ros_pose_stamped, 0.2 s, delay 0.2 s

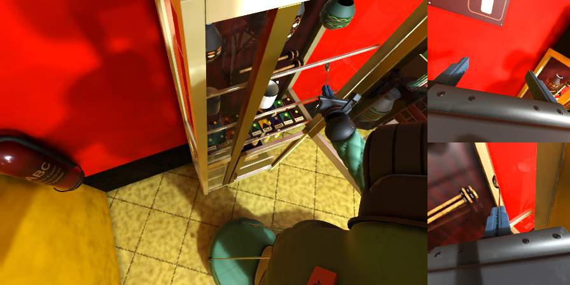R 105 -705 1124, 30 -93 -19, -95 -30 -5, 2. L 807 96 1587, 45 -89 -7, -89 -46 5, 110. Camera 313 -54 1743, 15 -38 -91, -91 -41 2
right_pose: {position: {x: 0.1051, y: -0.7054, z: 1.1235}, orientation: {x: 0.612, y: -0.468, z: 0.524, w: 0.362}}
right_gripper: {position: 0.0021}
left_pose: {position: {x: 0.8071, y: 0.0959, z: 1.5875}, orientation: {x: 0.633, y: -0.365, z: 0.572, w: 0.373}}
left_gripper: {position: 0.1100}

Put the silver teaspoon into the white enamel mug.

right_pose: {position: {x: 0.1482, y: -0.7262, z: 1.1384}, orientation: {x: 0.512, y: -0.584, z: 0.597, w: 0.202}}
right_gripper: {position: 0.0000}
left_pose: {position: {x: 0.8076, y: 0.0951, z: 1.5872}, orientation: {x: 0.633, y: -0.366, z: 0.572, w: 0.372}}
